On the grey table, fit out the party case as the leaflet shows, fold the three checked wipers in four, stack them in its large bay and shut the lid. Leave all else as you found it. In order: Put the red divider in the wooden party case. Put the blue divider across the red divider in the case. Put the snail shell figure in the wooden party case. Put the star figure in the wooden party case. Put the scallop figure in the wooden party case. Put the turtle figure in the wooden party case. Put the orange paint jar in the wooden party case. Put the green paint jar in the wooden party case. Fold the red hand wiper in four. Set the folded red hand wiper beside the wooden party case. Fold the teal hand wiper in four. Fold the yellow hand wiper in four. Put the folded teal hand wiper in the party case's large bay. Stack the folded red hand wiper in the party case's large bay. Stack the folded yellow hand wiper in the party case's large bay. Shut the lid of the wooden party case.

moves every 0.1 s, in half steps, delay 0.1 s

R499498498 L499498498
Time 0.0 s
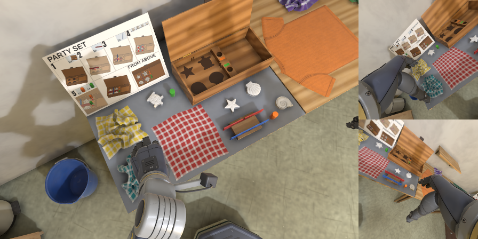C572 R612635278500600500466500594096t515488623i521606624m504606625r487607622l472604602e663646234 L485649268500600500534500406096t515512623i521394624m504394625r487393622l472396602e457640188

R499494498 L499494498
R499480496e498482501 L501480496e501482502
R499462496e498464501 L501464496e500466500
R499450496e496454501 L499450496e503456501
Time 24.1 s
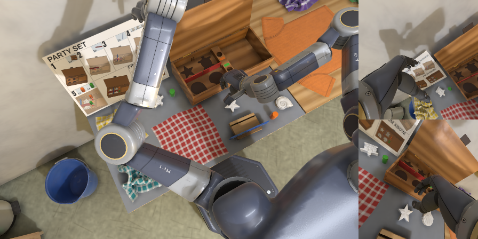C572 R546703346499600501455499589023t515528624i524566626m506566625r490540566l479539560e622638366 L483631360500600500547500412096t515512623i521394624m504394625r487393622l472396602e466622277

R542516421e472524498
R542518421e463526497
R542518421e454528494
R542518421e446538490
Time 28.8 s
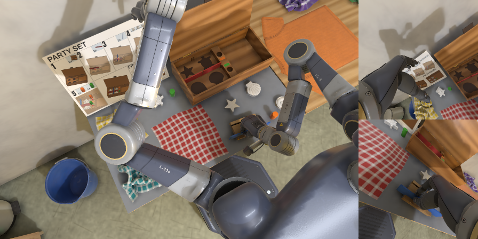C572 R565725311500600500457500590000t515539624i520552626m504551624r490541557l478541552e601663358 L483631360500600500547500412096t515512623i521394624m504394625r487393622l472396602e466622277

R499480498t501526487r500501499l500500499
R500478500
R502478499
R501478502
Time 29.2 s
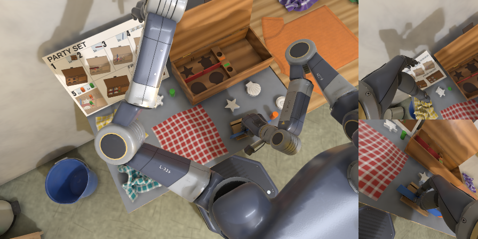C572 R564721312500600500457500590000t515539624i520552626m505552624r490542556l478542551e602662359 L483631360500600500547500412096t515512623i521394624m504394625r487393622l472396602e466622277

R495472510500494500500t500526488r500501500
R488462523500486500500
R482450535500480500500e545428528
R477446541500476500500
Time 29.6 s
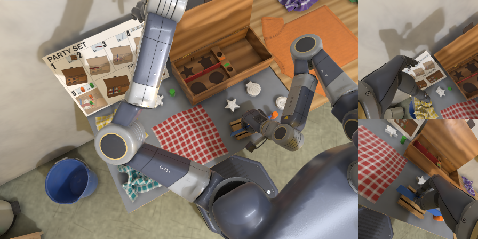C572 R563715314500600500453500588000t515539624i520552626m505552624r490543556l478542551e605657361 L483631360500600500547500412096t515512623i521394624m504394625r487393622l472396602e466622277

R475450541500472500500
R477462539500470500500
R479476538501468502500e588462507
R478486536501464502500
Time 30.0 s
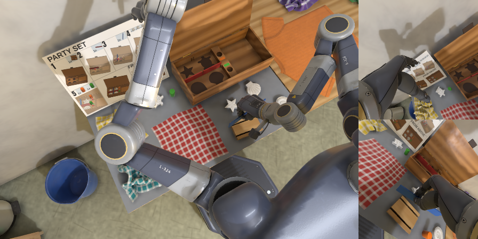C572 R558705323501600500436500577000t515539624i520552626m505552624r490543556l478542551e619642366 L483631360500600500547500412096t515512623i521394624m504394625r487393622l472396602e466622277

R476490537500464500500t499526488m500490495
R476492535500464500500
R476494535498464501500
R477494534499464503500e543466489
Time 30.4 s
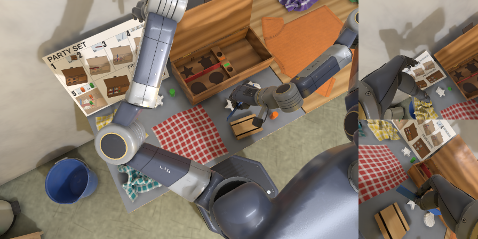C572 R552702332501600500418501557000t514539624i520552626m506552625r490543556l478542551e634636365 L483631360500600500547500412096t515512623i521394624m504394625r487393622l472396602e466622277

R477494534501464502500
R477494534500464500500
R477492534500464500500
R477492534501464502500
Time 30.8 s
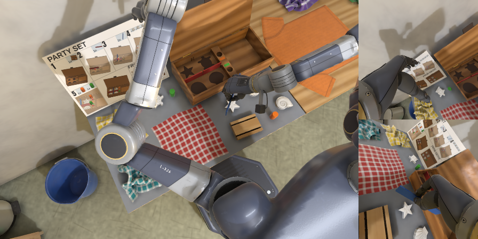C572 R547701339501600500406501534000t514539624i520552626m506552625r490543556l478542551e640628363 L483631360500600500547500412096t515512623i521394624m504394625r487393622l472396602e466622277

R476492535501464502500
R476494535500464500500t498526489m499489494e485484500
R476494535500464500500e485508505
R476492535501464502500e488534508
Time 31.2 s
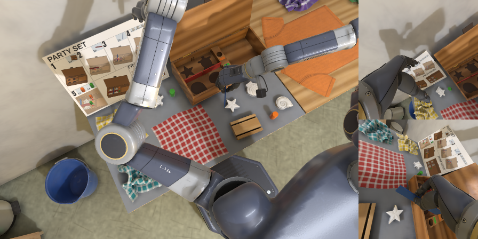C572 R542700348501600500400501507000t514539624i520552626m505552625r490543556l478542551e640622362 L483631360500600500547500412096t515512623i521394624m504394625r487393622l472396602e466622277

R477492533501464502500
R479494532500462500500
R479494532500462500500
R476494535502464499500
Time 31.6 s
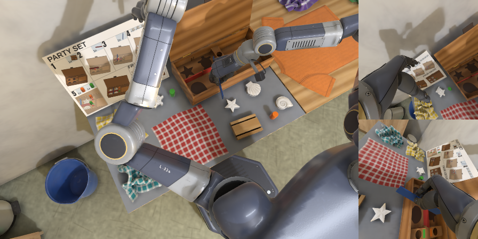C572 R536699356500600500402500481000t512539624i520552626m503552625r490543556l478542551e637632364 L483631360500600500547500412096t515512623i521394624m504394625r487393622l472396602e466622277

R472498543502466499500e452532507
R469504548501470502500e443530506
R469510548501478502500
R477516539502486499500
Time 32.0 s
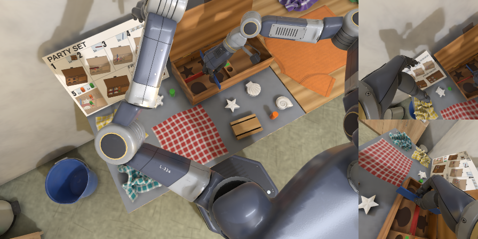C572 R530698365500600500410500457000t512539624i520552626m503552625r490543556l478542551e628640366 L483631360500600500547500412096t515512623i521394624m504394625r487393622l472396602e466622277

R488522523502492499500
R495520510
R499510503
hold
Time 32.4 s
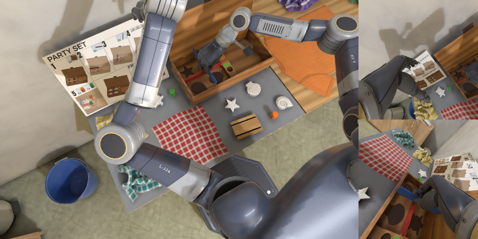C572 R526703371500600500413500451000t512539624i520552626m503552625r490543556l478542551e621644366 L483631360500600500547500412096t515512623i521394624m504394625r487393622l472396602e466622277

hold
hold
R502500499499500503500t499526488m502490495
R503504501496502508500
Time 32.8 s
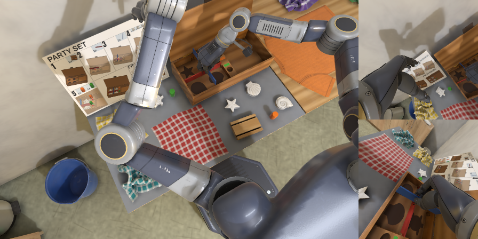C572 R526703371500600500413500451000t512539624i520552626m503552625r490543556l478542551e621645366 L483631360500600500547500412096t515512623i521394624m504394625r487393622l472396602e466622277

R503506503496502508500
R504504501496502508500m501488494
R504504501496502508500
R503506501496500508500
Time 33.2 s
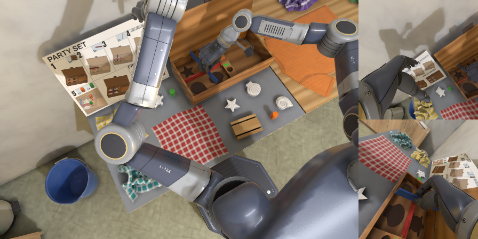C572 R526704372494600497412494452000t512539624i520551626m506553626r490543556l478542551e623648365 L483631360500600500547500412096t515512623i521394624m504394625r487393622l472396602e466622277

R501506502496500508500i499485493m498486492
R502504499496502508500
R502502499497502505500t504525489i499492497m499485491
R501500497499500503500t508525489i499503501
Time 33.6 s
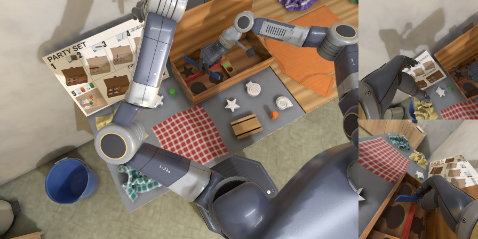C572 R526706372489599494413487453000t505540623i525545624m503555627r490543556l478542551e625652365 L483631360500600500547500412096t515512623i521394624m504394625r487393622l472396602e466622277

Rt510525489i498501500
Ri497495498
Rt509522491i497493497m503488494
Rt509518493i498494498m503490495
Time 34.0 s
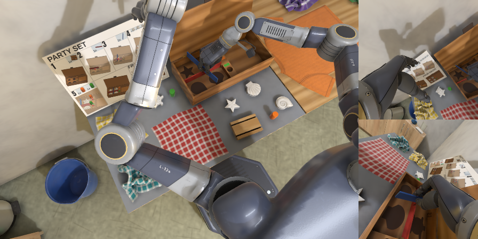C572 R526706372488599494413487453000t507540623i524549625m503555626r490543556l478542551e625652364 L483631360500600500547500412096t515512623i521394624m504394625r487393622l472396602e466622277

Rt509516494i499496498m502491495
Rt508514495i500498499m500490495
Rt508513496i499499499m499489494
Rt508513496
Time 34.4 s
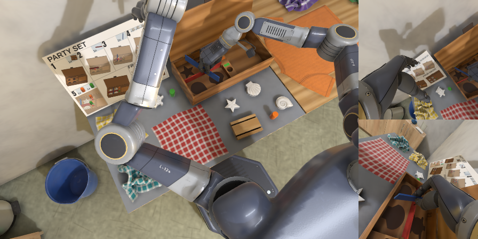C572 R526706372488599494413487453000t509539623i524548625m506555626r490543556l478542551e625652364 L483631360500600500547500412096t515512623i521394624m504394625r487393622l472396602e466622277

Rt508512496i499500500
Ri500499500m500492496
Rt508512496
Ri499496499m501493497
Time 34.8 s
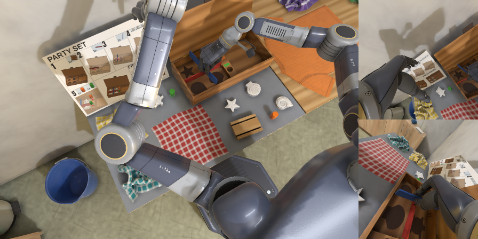C572 R526706372488599494413487453000t511538624i524551626m505553625r490543556l478542551e625652364 L483631360500600500547500412096t515512623i521394624m504394625r487393622l472396602e466622277

Rt507511497
Ri498494498
hold
hold
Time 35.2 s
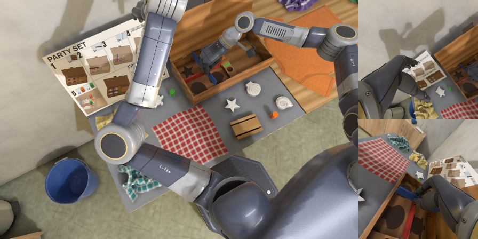C572 R526706372488599494413487453000t513538624i525552626m507553626r490543556l478542551e625652364 L483631360500600500547500412096t515512623i521394624m504394625r487393622l472396602e466622277

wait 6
Rt506512496
hold
hold
hold
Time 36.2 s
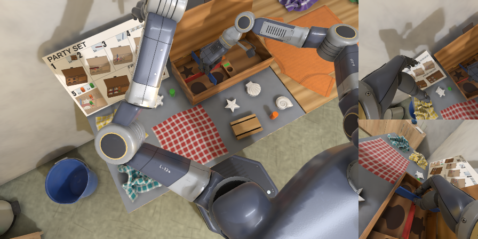C572 R526706372488599494413487453000t514538624i525551626m507553626r490543556l478542551e625652364 L483631360500600500547500412096t515512623i521394624m504394625r487393622l472396602e466622277

hold
hold
Rt506512496i498493497
hold
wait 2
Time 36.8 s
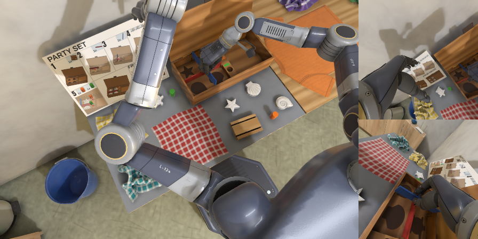C572 R526706372488599494413487453000t515538624i525552626m507553625r490543556l478542551e625652364 L483631360500600500547500412096t515512623i521394624m504394625r487393622l472396602e466622277

hold
R502500499505502503500t505514495i497492497m499493496e503492501
R500500500512504505500t505520492i496489496m498490494
R500500500514504506500t505521491i496488495
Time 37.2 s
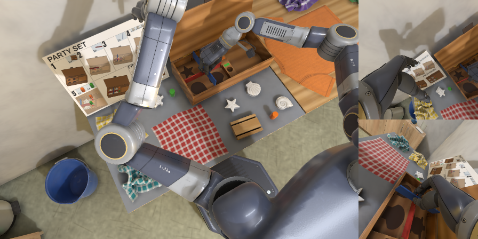C572 R526706372488599495413487453000t516538624i525552626m507552625r490543556l478542551e626652365 L483631360500600500547500412096t515512623i521394624m504394625r487393622l472396602e466622277

R499500498512502505500i496487495
R501498497507502502500m501491496
R501498497
hold
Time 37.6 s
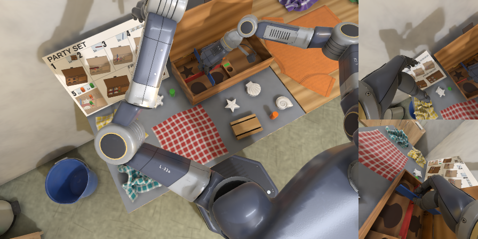C572 R526706373485599504412488454000t516538624i526552626m505552625r490543556l478542551e629651365 L483631360500600500547500412096t515512623i521394624m504394625r487393622l472396602e466622277

Rt504521492m498490494
R501498497500498500500
R500500500500494500500
R500502500498492501500m501492496
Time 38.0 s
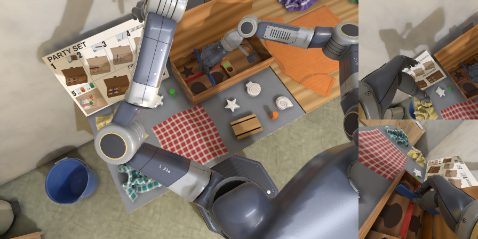C572 R526706373485599504412488454000t516538624i526552626m505552625r490543556l478542551e629651365 L483631360500600500547500412096t515512623i521394624m504394625r487393622l472396602e466622277

R499508498
R499512498
R502514499
R502514499m498491495
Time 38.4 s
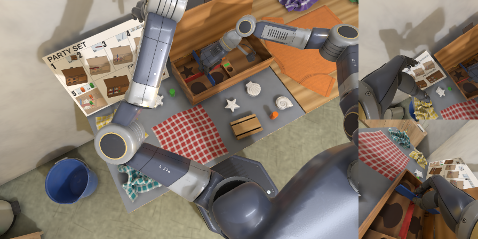C572 R525708373485599502414488451000t517538624i526552626m507552625r490543556l478542551e627653364 L483631360500600500547500412096t515512623i521394624m504394625r487393622l472396602e466622277

R502516499
R501514497
R501508497t503521491i494486494m500491495
hold
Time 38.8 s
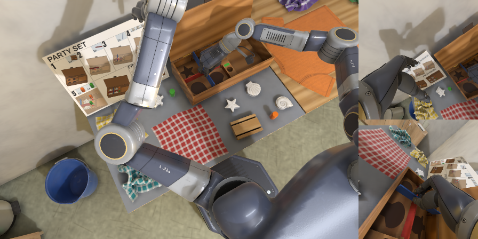C572 R526711373485599502414488451000t517538624i526552626m505552625r490543556l478542551e627655364 L483631360500600500547500412096t515512623i521394624m504394625r487393622l472396602e466622277

hold
hold
R502498499499498498500
R501498497499496498500
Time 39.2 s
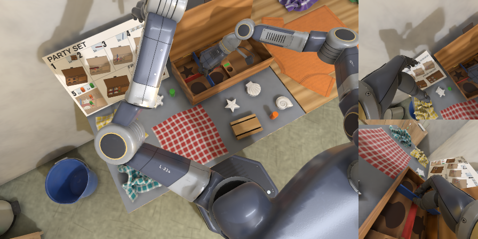C572 R526712373485599502414488451000t516538624i523552626m506552625r490543556l478542551e627655364 L483631360500600500547500412096t515512623i521394624m504394625r487393622l472396602e466622277

R499502498501496497500
R499506498
R501506497500500500500
R502506499t502521492m500492496
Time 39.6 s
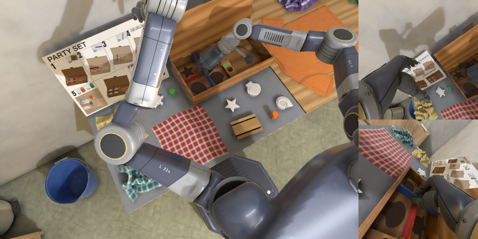C572 R525713373486599502415489449000t516538624i523552626m506552625r490543556l478542551e626655364 L483631360500600500547500412096t515512623i521394624m504394625r487393622l472396602e466622277

R502506499
R501506497
hold
hold
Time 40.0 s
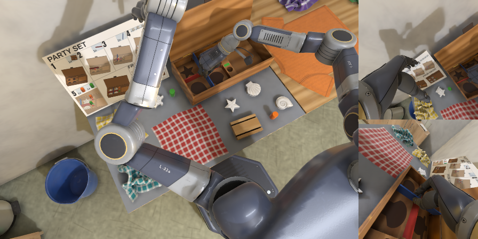C572 R526714373486599502415489449000t516538624i523552626m507552625r490543556l478542551e626656363 L483631360500600500547500412096t515512623i521394624m504394625r487393622l472396602e466622277

hold
R502500499500498500500
hold
R499498498500498500500
R499498498500496500500t501521492i498487495
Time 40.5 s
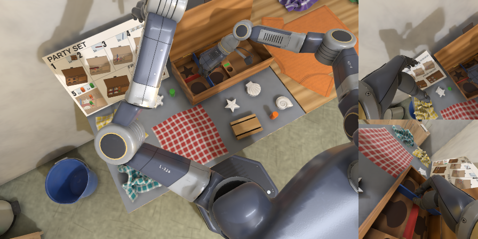C572 R526714373486599502415489448000t516538624i523552626m507552625r490543556l478542551e625656363 L483631360500600500547500412096t515512623i521394624m504394625r487393622l472396602e466622277

R499500498e490492503
R501504497497500499500e492498501
R502504499e492500501
R501506497497500499500e491506499
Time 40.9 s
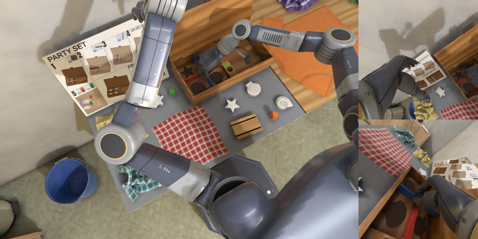C572 R525715373486599501416489447000t517538624i525552626m507552625r490543556l478542551e624656364 L483631360500600500547500412096t515512623i521394624m504394625r487393622l472396602e466622277

hold
hold
hold
R502504499
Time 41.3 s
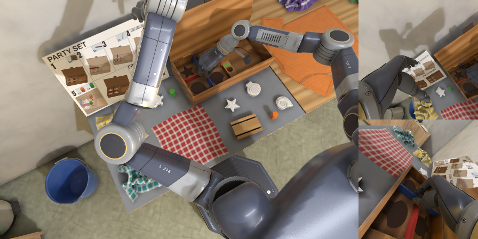C572 R525716373487599499416489448000t517538625i525552626m507552625r490543556l478542551e624656364 L483631360500600500547500412096t515512623i521394624m504394625r487393622l472396602e466622277

R502508499
R501510497
R503508497
R504508499t500521491m498493496
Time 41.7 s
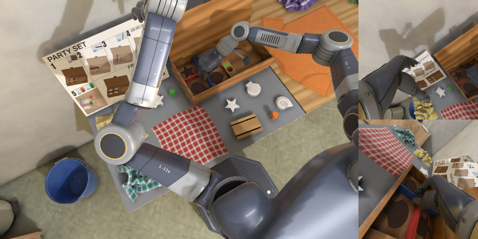C572 R525717373487599499416489448000t517538625i525552626m507552625r490543556l478542551e624657363 L483631360500600500547500412096t515512623i521394624m504394625r487393622l472396602e466622277

R502508499
R502506499
hold
hold
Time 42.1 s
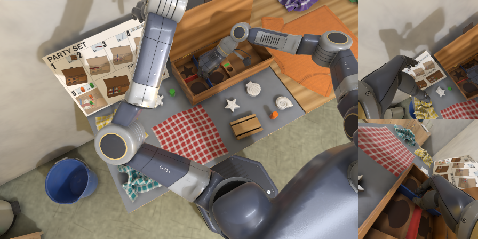C572 R525718373487599500416488448000t517539624i526552626m505552625r490543556l478542551e624658363 L483631360500600500547500412096t515512623i521394624m504394625r487393622l472396602e466622277

R502502499t499516494i496490496m500495497
R502500499t500505498i499497499m500498499
Rt500499500i500501500m500501500
Rt500498500i500502500m500502500
Rt500497500i500503500m500503500
R501498497t500496500i500504500m500504500
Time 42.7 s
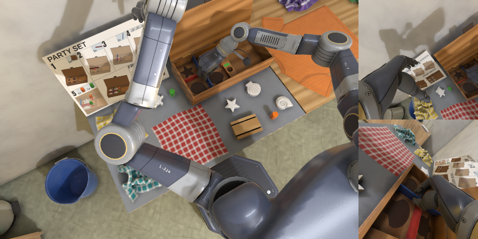C572 R525719373487599500416489448002t517537624i526554627m505554625r490543556l478542551e623658363 L483631360500600500547500412096t515512623i521394624m504394625r487393622l472396602e466622277

Rt499492500i499512499m500508500r500498503l500499504
Rt499495500i499509499l500499503
Ri499505499m501505500r500498507l501498505
Rt499500500i499500500r500500504l500500503
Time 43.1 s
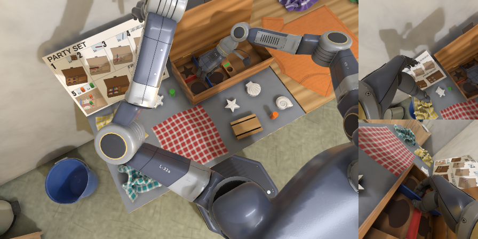C572 R526719373487599500416489447017t516530624i525564626m505561625r490541558l478541553e624658363 L483631360500600500547500412096t515512623i521394624m504394625r487393622l472396602e466622277

R501496497t499499500i499500500m501502500r500500503l500501503
R501482497m500502500r500500502l500500502
R501466497t500498500i500502500m500503500r500500502
R501458497r500500502
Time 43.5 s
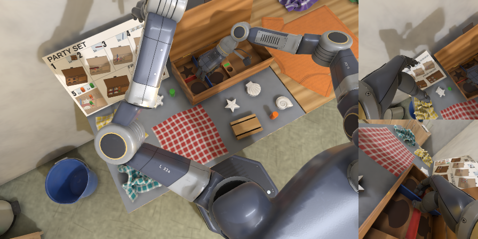C572 R526717373487599499416489448020t515529624i523564625m506564625r490541563l478541557e624658363 L483631360500600500547500412096t515512623i521394624m504394625r487393622l472396602e466622277

R502456499t500497500i500503500m500503500r500500502l501500501e498474507
R501458497e498472507
R502460499i500501500m500501500r500499501
R501474497l500499501
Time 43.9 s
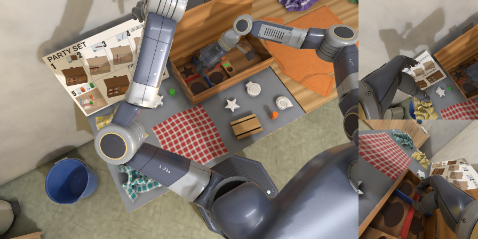C572 R526708373487599500416489447025t515527624i524567625m506567625r490541565l479540558e625652364 L483631360500600500547500412096t515512623i521394624m504394625r487393622l472396602e466622277

hold
hold
hold
R510500497499508498500t500499500i500501500m500501500
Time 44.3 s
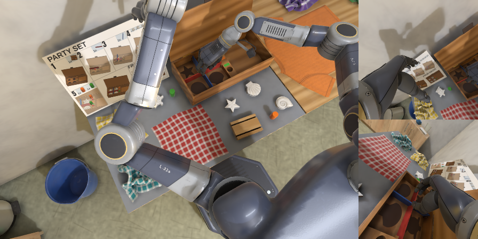C572 R526705373487599500416489447026t515526624i524567626m506568625r490540566l478539559e625651365 L483631360500600500547500412096t515512623i521394624m504394625r487393622l472396602e466622277

R519498494499516498500t500498500i500502500m500502500
R529496491499524498500i500502500
R536496488499530496500t500497500i500503500m500503500
R537498486499534496500e553470496
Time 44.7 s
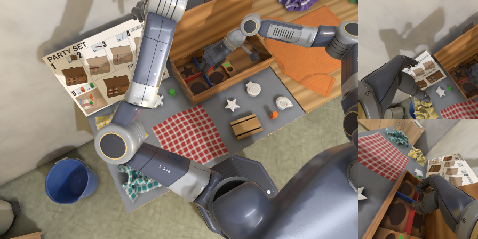C572 R530705372489599501409490460030t515524624i524569626m506569625r490540566l478539559e631650365 L483631360500600500547500412096t515512623i521394624m504394625r487393622l472396602e466622277

R537498486499534496500t500497500i500503500m500503500e549464495
R537498486497534497500e542464493
R537498486497534497500t501497500i500503500m500503500e537460492
R537498486499534498500e535448491
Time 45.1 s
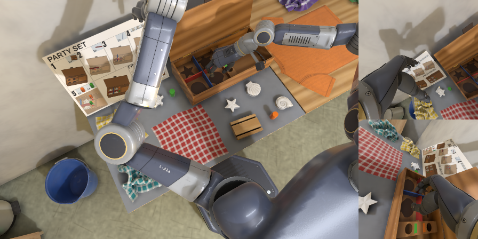C572 R538705369492600501402492485036t514522624i524572626m506573625r490540566l478539559e642642363 L483631360500600500547500412096t515512623i521394624m504394625r487393622l472396602e466622277

R539498485499534496500t500496500i500503500m500503500e529442491
R538496488497534497500e520436489
R537498486497536497500t500497500i500503500m500503500
R537498486497536497500t500498500
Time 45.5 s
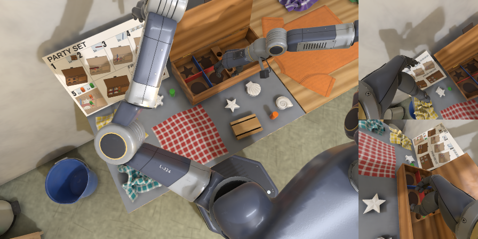C572 R547705367494600502401494510043t515518624i524576626m506576625r490540566l478539559e648629361 L483631360500600500547500412096t515512623i521394624m504394625r487393622l472396602e466622277

R537496484497534497500t500497500i500503500m500503500e513466488
R537498486497534497500e522494489
R537498486497536497500t500497500i500503500m500503500
R538498488497536497500
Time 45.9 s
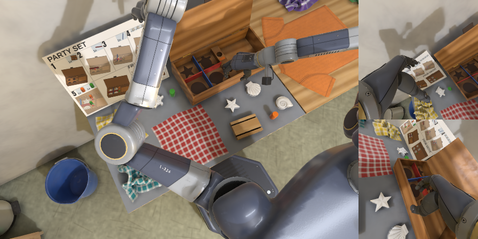C572 R555704364497600501407497535049t515515624i524579626m506579625r490540566l478539559e652621358 L483631360500600500547500412096t515512623i521394624m504394625r487393622l472396602e466622277

R538500488499534496500t500497500i500503500m500503500
R537502486499534496500
R539502485499536496500t500497500i500502500m500502500
R542504487499536498500e517516493
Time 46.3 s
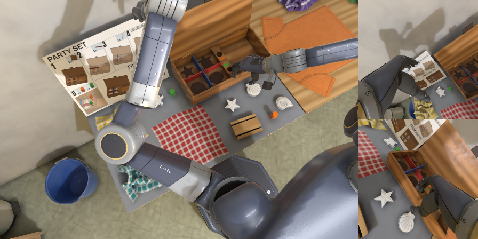C572 R563704362500600500419499558055t515512624i524582626m506582625r490540566l478539559e658626356 L483631360500600500547500412096t515512623i521394624m504394625r487393622l472396602e466622277

R541506485500534500500t500498500i500502500m500502500e518520492
R541506485500534500500e518526492
R541508485500534500500t500498500i500502500m500502500e517528493
R542508487499534498500e511524494
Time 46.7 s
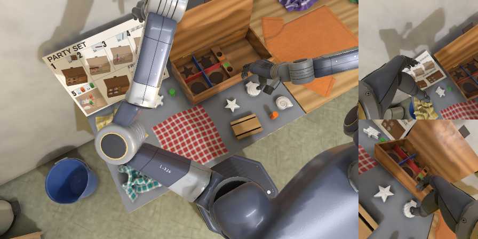C572 R572706359500600500437499578059t515510624i524584626m507584625r490540566l478539559e663631354 L483631360500600500547500412096t515512623i521394624m504394625r487393622l472396602e466622277

R541508485499534498500i500502500m500502500e507526496
R541508485500534500500m500501500e511524494
R541508485500534500500t501498500i500502500m500502500e510520497
R541508485500534500500m500501500
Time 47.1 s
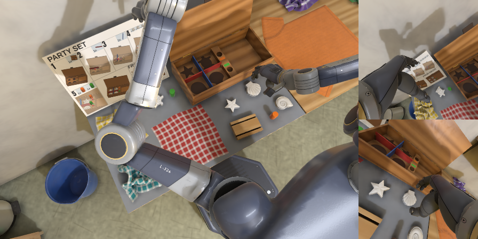C572 R581708356500600500459500591062t515509624i524586626m507586625r490540566l478539559e666636352 L483631360500600500547500412096t515512623i521394624m504394625r487393622l472396602e466622277

R542508487500534500500t500498500i500502500m500502500
R543510484499534498500i500501500
R541508485499534498500t500498500i500502500m500502500
R541508485499534498500i500501500e503522497
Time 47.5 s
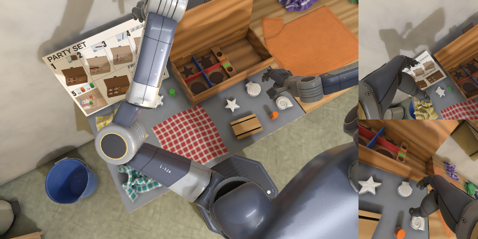C572 R591709353500600500484500599066t515507624i524587626m507588625r490540566l478539559e668642350 L483631360500600500547500412096t515512623i521394624m504394625r487393622l472396602e466622277

R542508487500534500500t500498500i500502500m500502500e502520493
R541508485500534500500e503526491
R541508485499534498500t500498500i500502500e506526492
R544508486499534498500e505524488
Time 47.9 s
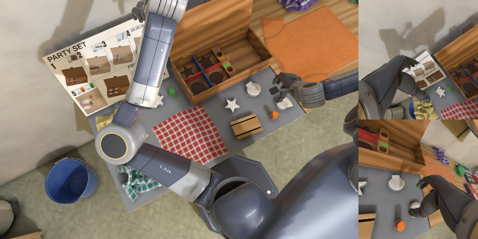C572 R600711350499600500510500599070t515505624i524589626m507590625r490540566l478539559e670647348 L483631360500600500547500412096t515512623i521394624m504394625r487393622l472396602e466622277

R544510486502536499500t500498500i500502500m500502500e508526487
R541510485500534500500i500501500e509526482
R537512486499532498500e508524487
R530526488499522498500
